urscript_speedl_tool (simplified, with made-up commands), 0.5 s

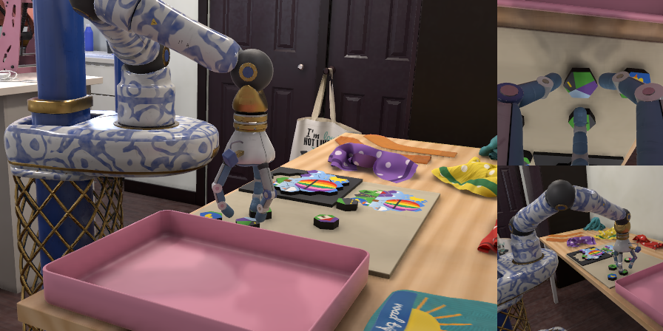R 10 335 999, 1 100 -1, -62 1 78, 51, tips 0 -34 147, 29 17 147, -29 17 147. Base. Camera 382, 1 24 97, 100 -3 0

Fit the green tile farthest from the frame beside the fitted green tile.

speedl(in_tool([-0.001, 0.001, 0.029, 0.00, 0.00, 0.00]), a=5)
rq_move(214)
set_thumb([0.000, 0.023, 0.002])
set_index([-0.015, -0.007, 0.000])
set_middle([0.018, -0.011, 0.001])
set_base([0.000, 0.000, 0.000])
